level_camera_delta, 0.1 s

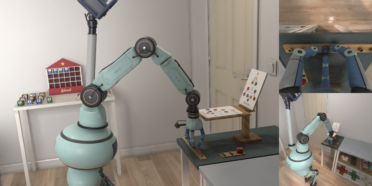R 240 685 1604, 0 100 0, 35 0 94, 27, tips 0 -22 146, 19 11 147, -19 11 147. Base. Camera 1517, -2 24 97, 100 7 0

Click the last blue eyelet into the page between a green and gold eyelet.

R501501501500500500499t500502500i498499500m502498500 B500500500
